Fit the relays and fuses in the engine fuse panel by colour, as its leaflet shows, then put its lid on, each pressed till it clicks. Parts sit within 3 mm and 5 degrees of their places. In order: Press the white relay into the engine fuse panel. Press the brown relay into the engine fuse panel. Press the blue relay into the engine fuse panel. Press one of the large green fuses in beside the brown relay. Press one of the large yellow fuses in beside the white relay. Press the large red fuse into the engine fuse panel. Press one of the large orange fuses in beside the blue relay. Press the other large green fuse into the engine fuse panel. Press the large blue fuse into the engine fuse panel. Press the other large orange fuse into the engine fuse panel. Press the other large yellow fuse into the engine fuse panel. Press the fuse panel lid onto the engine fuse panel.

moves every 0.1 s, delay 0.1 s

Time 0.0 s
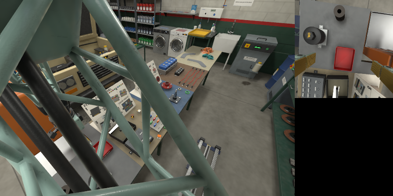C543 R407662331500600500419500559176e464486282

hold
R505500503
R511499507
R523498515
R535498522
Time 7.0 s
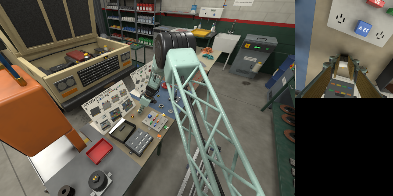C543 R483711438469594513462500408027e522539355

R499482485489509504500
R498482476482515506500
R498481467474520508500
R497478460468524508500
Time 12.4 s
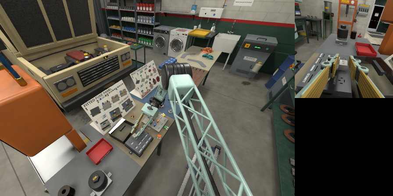C543 R477696371445535424419500559035e532571366

R499485504504497503500
R497491510512494506500
R496498517520490509509
R494501523527485512500
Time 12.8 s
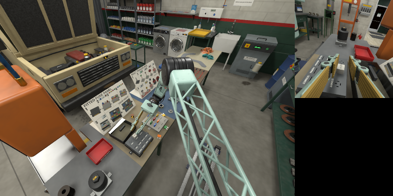C543 R477690373446539425417491555035e531564365

R492502528533481514500
R492503531536478515500
R493504532537475514500
R492506533536472511500
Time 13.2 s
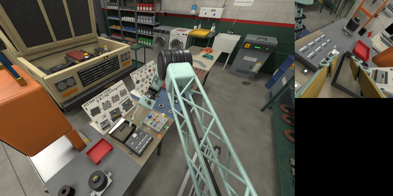C543 R474691383453557432413459526044e525554361

R492505532535470509500
R491506532534468508500
R492507532532467506500
R492508533531465503500
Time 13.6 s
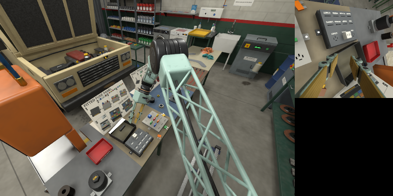C543 R470694398467581451428445457044e517544356

R492509533530463501500
R492510531527463498500
R493510530524464496500
R493509527521468495500
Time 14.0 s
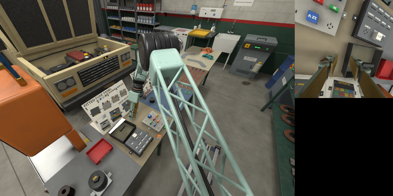C543 R467698412483595473468469410044e507538351

R494508523518472494500
R496507518514478494500
R496506513511483495500
R498504509508489497500
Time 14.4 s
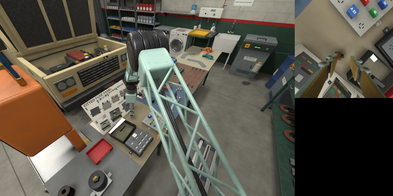C543 R465701422496600492509492401044e498537347

R499503505505493498500
R500502503503497499500
R500501501502499499500
hold
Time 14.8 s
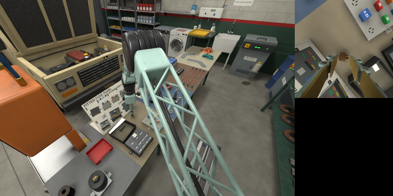C543 R464702425499600499521499402044e496536346

hold
hold
hold
R500506500500503500500
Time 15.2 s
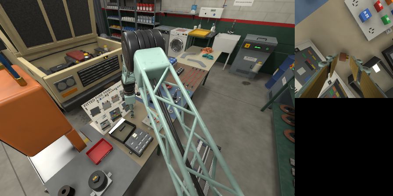C543 R464702425500600500521500402044e495536346

R500512499500505500500
R500519499
R500520500500501500500
R500517500
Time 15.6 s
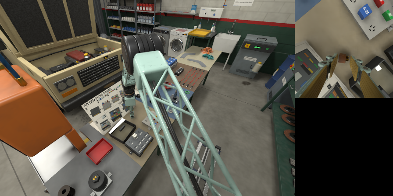C543 R464708424500600500517500401044e495539347

R500511500
hold
hold
hold
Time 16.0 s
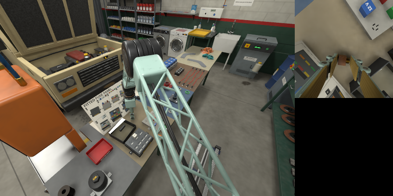C543 R464712424500600500516500401044e494543348

R500500500500500500460
R500501500500500500460
R500500500500500500460
R500500500500500500460
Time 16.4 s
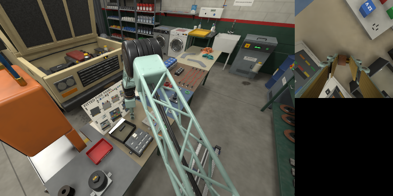C543 R464712424500600500516500401036e494543348

hold
hold
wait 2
R500496500500504500500
R500492500500510500500
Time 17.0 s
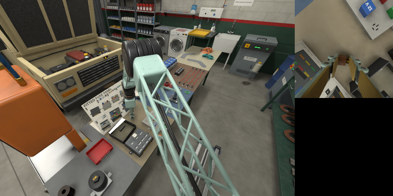C543 R464712424500600500516500401035e494543348

R500493500500519500500
R500498500500527500500
R500501501500531500500
R499500500500532500500
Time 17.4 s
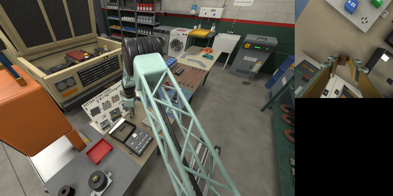C543 R464710424500600500483500401035e494541348

R499501500500527500500
R499502500500521500500
R500504500500513500500
R500506500500506500500
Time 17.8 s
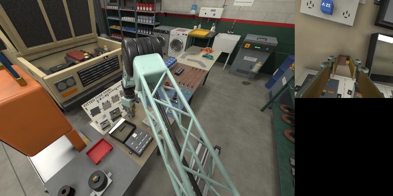C543 R464711425500600500448500414035e494542348

R500505501
hold
hold
hold
R500500500500501500510
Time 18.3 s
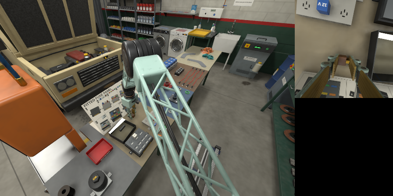C543 R464712425500600500446500416035e494543348

R500500500500501500509
hold
hold
hold
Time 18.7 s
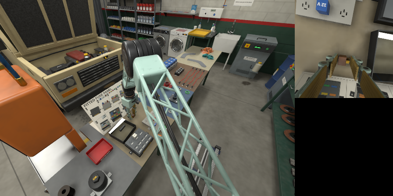C543 R464712425500600500445500416044e494543348

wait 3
R500491500
R500483500499498501500
R501479501497490503500
R502484502493480506500
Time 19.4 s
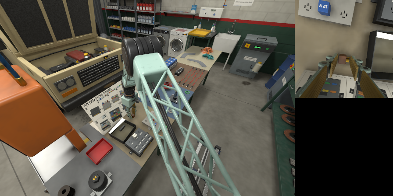C543 R464708425499600500446500416044e495540348

R502490503491475509500
R502496503491473510500
R503500503491472512492
R502501503491470514500
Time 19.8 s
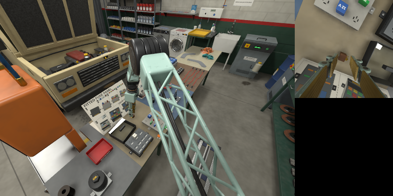C543 R464703426492599488478487403044e500543351

R503500504492470515500
R502500503493470517500
R503501503494469520500
R504501504494469522500
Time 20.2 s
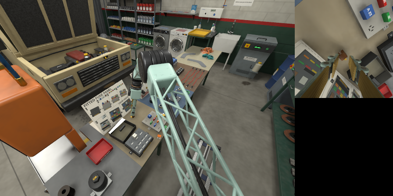C543 R465703427482594471525476406036e507557358

R503502504495470524500
R502502503496472524500
R503501502497477521500
R502502502497482517500
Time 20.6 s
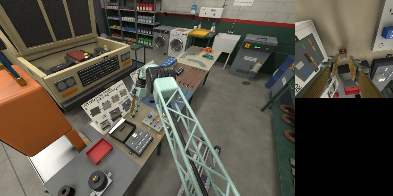C543 R466703429470584455570487430036e514578365

R501502500498488513500
R501502499498493508500
hold
R500502500499500502500
